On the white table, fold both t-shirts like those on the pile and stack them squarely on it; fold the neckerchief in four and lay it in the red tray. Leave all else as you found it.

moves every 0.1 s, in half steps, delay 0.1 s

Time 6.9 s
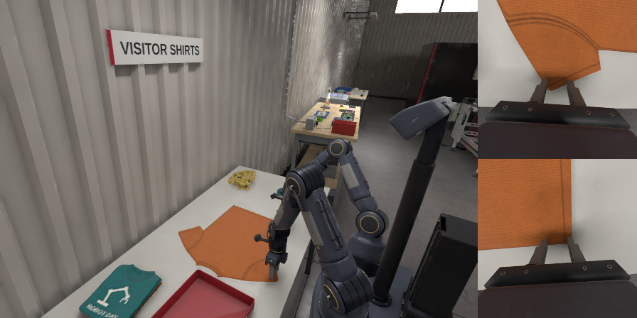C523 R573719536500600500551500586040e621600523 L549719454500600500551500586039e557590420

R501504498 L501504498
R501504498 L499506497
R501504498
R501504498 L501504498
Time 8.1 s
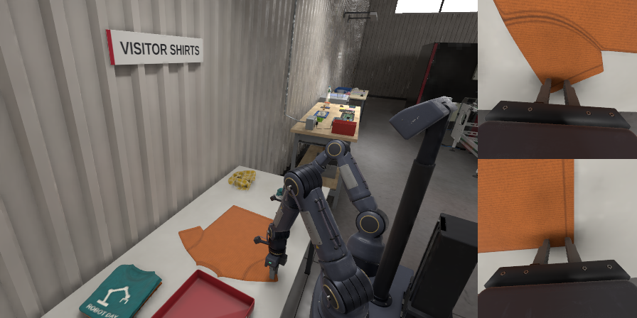C523 R573722535500600500551500586030e619602523 L549722454500600500551500586025e556592423

R499504494 L501504498
R499504494500500500490 L502504497500500500495
R499504494 L501504498
R499504494500500500490 L501504498500500500495
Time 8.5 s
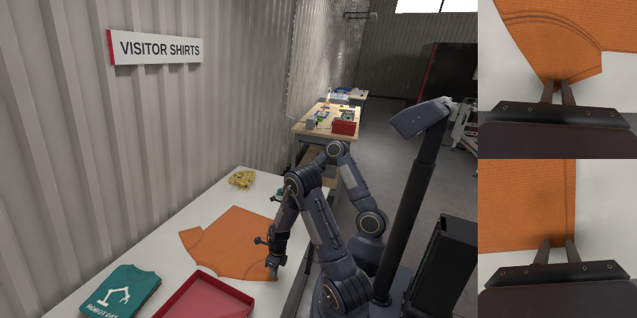C523 R572723535500600500551500586021e618602523 L549723454500600500551500586015e556592424

R499504494500500500490
R499504494500500500491 L502504497500500500497
R500504493500500500497
R500504493500500500495 L499504497498500499495
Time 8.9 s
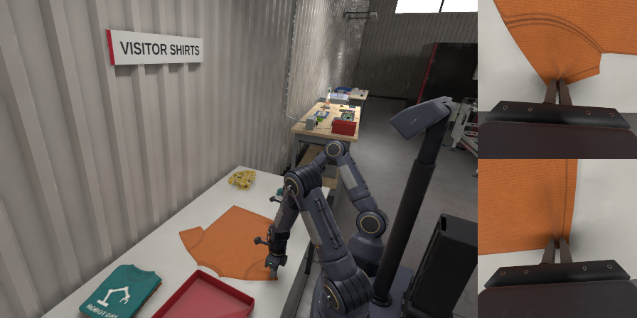C523 R572723534500600501551500586006e618602522 L549723454500600501551500586005e556592423

R500502493
R499504494 L502504497500500500500
hold
R501502496
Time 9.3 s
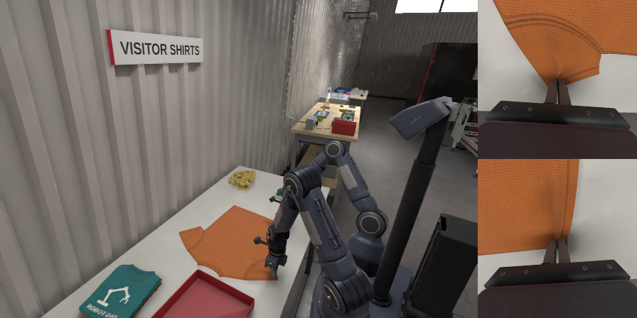C523 R571723533500600501551499586004e618602522 L549723454500600500551500586003e556592423

hold
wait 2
R499502497498500499500 L499498497
R499500497 L499494497
R499496497498500499500 L498488499498500499500
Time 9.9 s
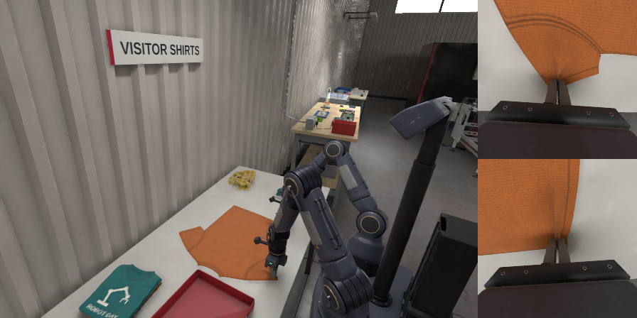C523 R571723533500600500551500586004e618602522 L549722454500600500551500586003e556592423

R498494499498500496500 L497480501
R498490499498500496500 L493474503
R497486501498500496500 L492472504499500497500
R496484502498500496500 L489468505
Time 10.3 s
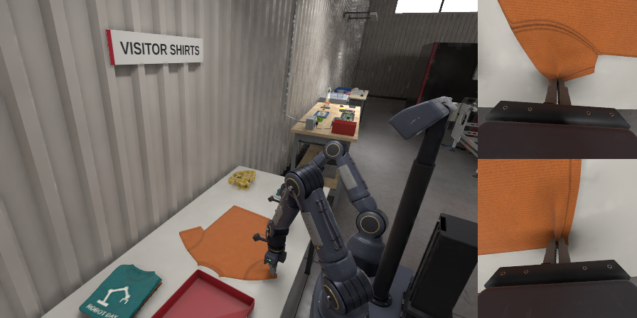C523 R571721533503600499551500586004e618602522 L547718455501600499551500586003e556590419

R496484502496500495500 L487464506499500497500
R493484503496500495500 L483460508499500497500
R492482504496500495500 L481460511498500496500
R489482505497500493500 L476458515
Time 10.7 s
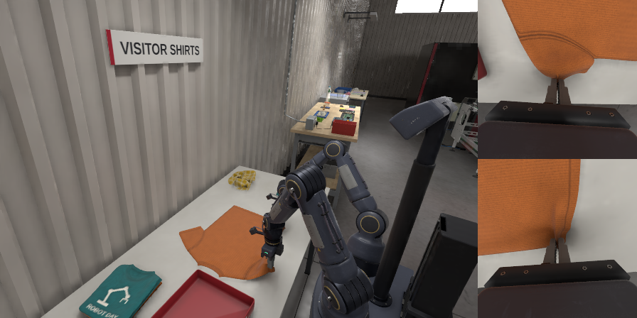C523 R569718534507600496551500586004e617602523 L544710457503600499551500586003e555588413

R488482507497500493500 L473460516497500498500
R488484507497500493500 L469462518
R487484508496500495500 L465464520499500497500
R486484507496500495500 L465466520499500497500
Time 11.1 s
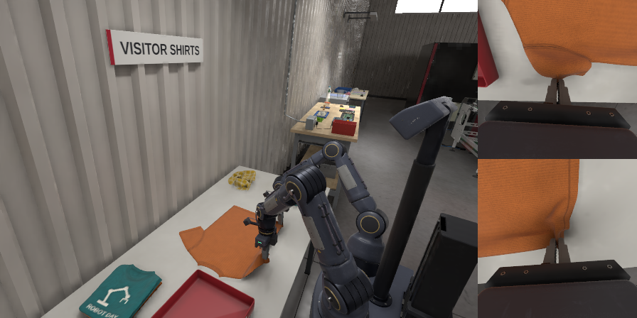C523 R567714536511599493551500586004e616604523 L537702461505600497551500586003e554588410

R483484508496500495500 L462470521498500496500
R483486508497500493500 L458474523
R483488511497500493500 L458476523499500497500
R483490511496500495500 L460478524499500497500
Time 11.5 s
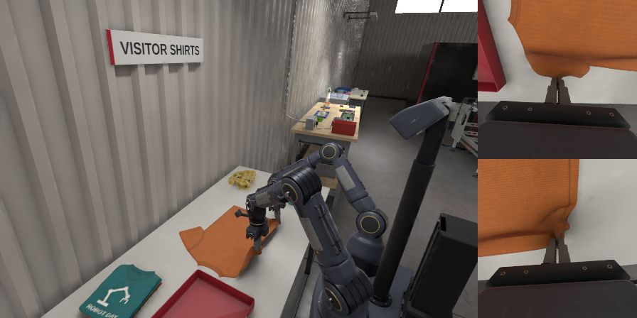C523 R563712538516598491551500586004e612606524 L528696466508600496551500586003e551590412

R482490509496500495500 L457482524497500498500
R482492509497500493500 L456486526
R482492509497500493500 L456490526499500497500
R483494511497500493500 L456494523499500497500
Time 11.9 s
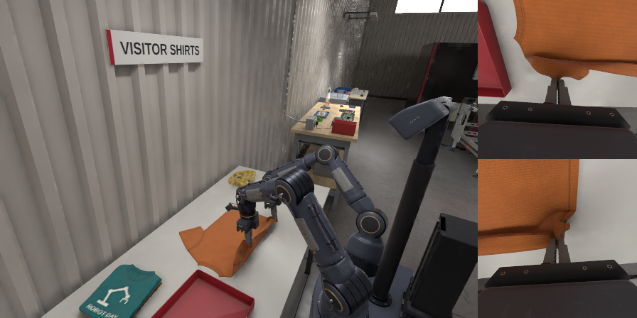C523 R559710541520597488551500586004e608610524 L519693472510599494551500586003e547594416

R483496511496500495500 L456498523499500497500
R483498511496500495500 L457502524499500497500
R483500511496500492500 L457504524499500497500
R483500511496500492500 L457508524498500499500
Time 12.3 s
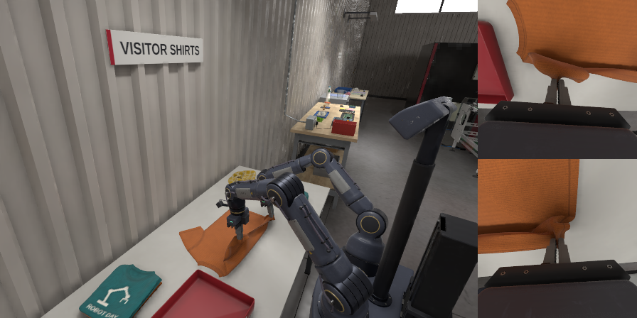C523 R555710543525596485551500586004e603615525 L509693477512599493551500586003e542601422

R483502511497500493500 L457512524498500499500
R484504509496500495500 L460516524498500499500
R486506507496500495500 L462518521499500497500
R486506507496500495500 L465522520499500497500
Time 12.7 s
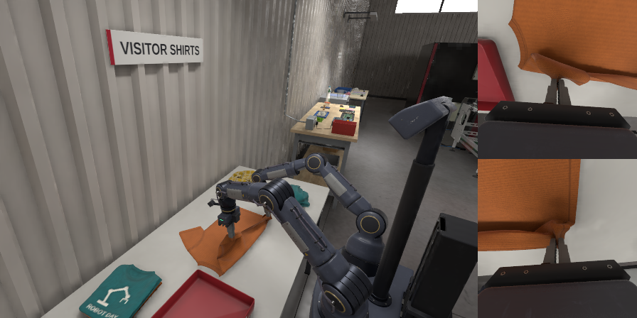C523 R551711546530594482551501586004e598622526 L499697483514599492551500586003e537610429

R486506507497500493500 L465526517498500496500
R488508507497500493500 L469528518
R488510507497500493500 L470532516498500499500
R489510505496500495500 L474532514498500499500
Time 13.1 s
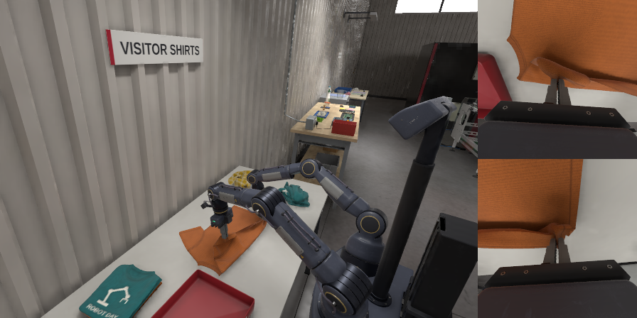C523 R548713547534592480551500586004e593630526 L493702487516598490551500586003e532622435

R492512504496500495500 L478534512499500497500
R496512502497500493500 L482532509499500497500
R496512502497500493500 L486532507498500499500
R496510499498500496500 L491528506498500499500
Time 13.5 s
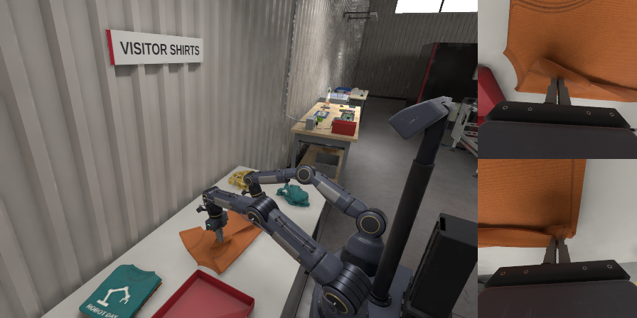C523 R546715548538590477551500586004e589638526 L489710489518598489551500586003e529633439

R498508499498500496500 L493526503
R500506500 L494524501
R500506500499500497500 L496520499500500500500
R501504498 L498514499
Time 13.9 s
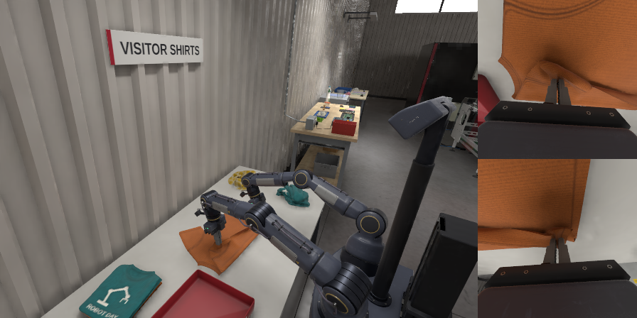C523 R545717549540589476551500586004e587642525 L487715490519598488551500586003e528640441

R501502498498500499500 L501510498
R501502498 L501504498500500500500
L501500498
hold
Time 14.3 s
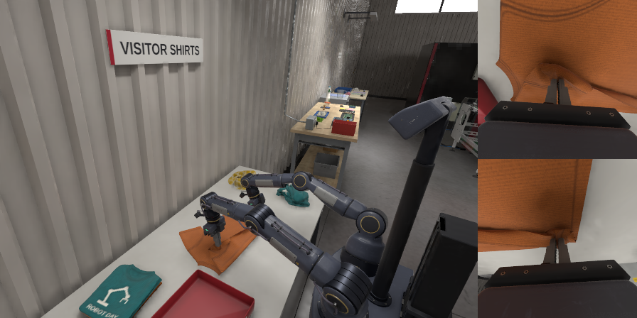C523 R545718549540588475551501586004e587644525 L487717490519597488551500586003e528642441

hold
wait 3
L503498495
hold
hold
